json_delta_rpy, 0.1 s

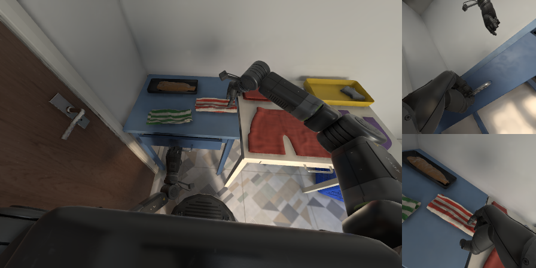R 591 -85 904, -8 15 -99, 99 8 -7, 25, tips 15 19 125, 15 74 126, 7 43 74, -10 40 66, -22 39 59. L 407 154 690, 89 1 -45, -45 0 -89, 0, tips 16 -41 123, 21 -52 125, 5 -51 124, -13 -53 122, -27 -54 109. Base. Head 5 55. Camera 84 6 1372, 54 5 -84, 9 -100 0

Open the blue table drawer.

{"right": {"grip": 0.25}, "left": {"position": {"x": -2.4, "y": 0.0, "z": 0.0}}}
